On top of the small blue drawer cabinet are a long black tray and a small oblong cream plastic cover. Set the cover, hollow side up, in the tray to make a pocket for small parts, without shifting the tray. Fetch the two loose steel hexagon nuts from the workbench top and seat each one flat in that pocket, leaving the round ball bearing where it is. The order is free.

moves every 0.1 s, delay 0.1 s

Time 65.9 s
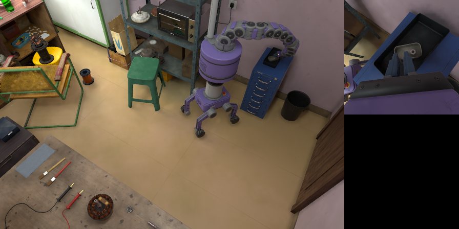C553 R744888725484574565597500525016e720795670

hold
R497503507
R495507513499500500500
R494511518
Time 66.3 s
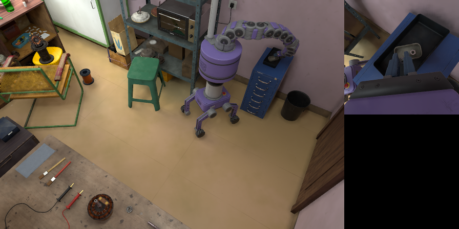C553 R744888726484574565597500525016e720796671

R494513517
R495514513
R496514508
R497514504
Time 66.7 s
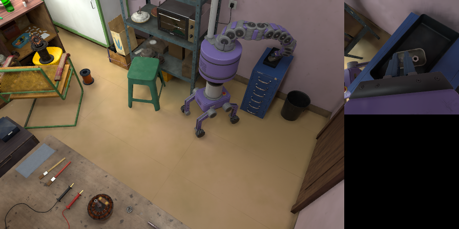C553 R742894733483575564597500525016e719801676

R497513501500500500500
R498510500
R499508500
R500506500
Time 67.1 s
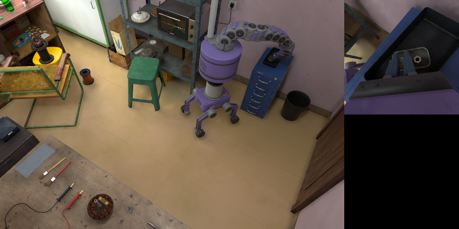C553 R741901734483575564597501525016e719807676

R500504500
R499502501
hold
R499500501
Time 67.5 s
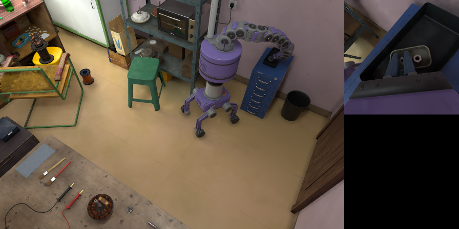C553 R742903733483575564597500525016e719810676

R499499500500500500510
R499499500500500500506
hold
hold
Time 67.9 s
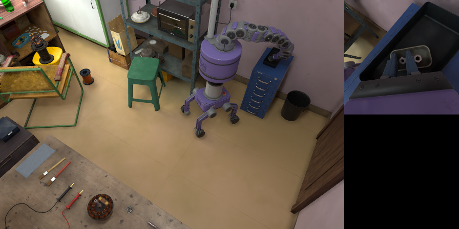C553 R742904733483575564597500525025e719810676

hold
hold
R499490501
R499480501
R499470500
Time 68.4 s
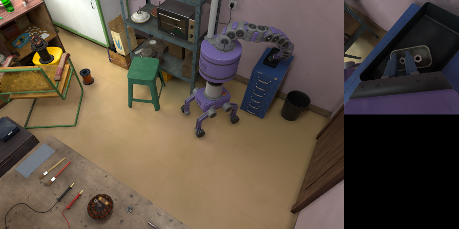C553 R742902734483575564597500525022e719809676

R500462498500500499540
R499457491500500500540
R500454484500499500540
R500456476501499501540
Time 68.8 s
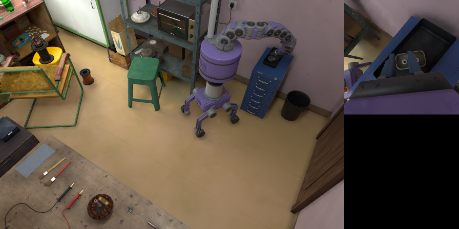C553 R742888732485575564597499524037e718794676

R500459472501499501540
R502463472500500500539
R500468476
R499477482500499501500
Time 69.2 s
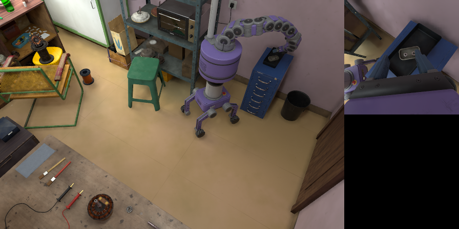C553 R742871721485575564597499524073e717777670

R500484488
R499492495
hold
hold
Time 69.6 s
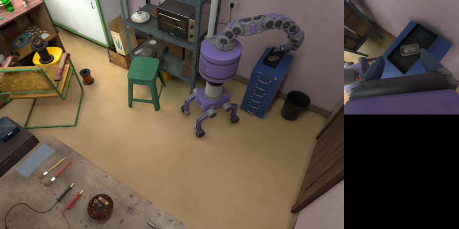C553 R743864715484575564597500525094e716771667

R499498500
R499498500
hold
hold
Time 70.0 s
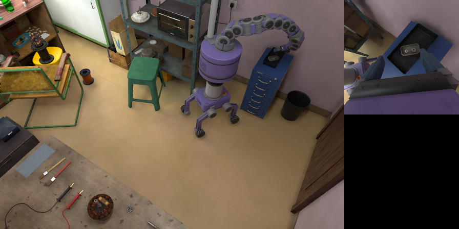C553 R743864715484575564597500525094e716771667

hold
hold
hold
hold
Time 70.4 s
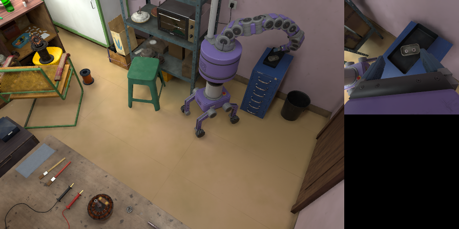C553 R743864715484575564597500525094e716771667

hold
hold
hold
hold
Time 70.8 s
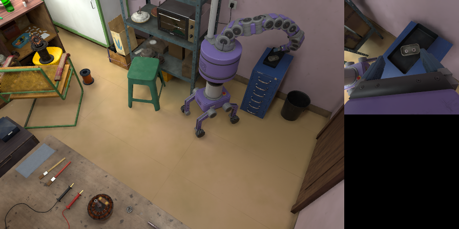C553 R743864715484575564597500525094e716771667

done
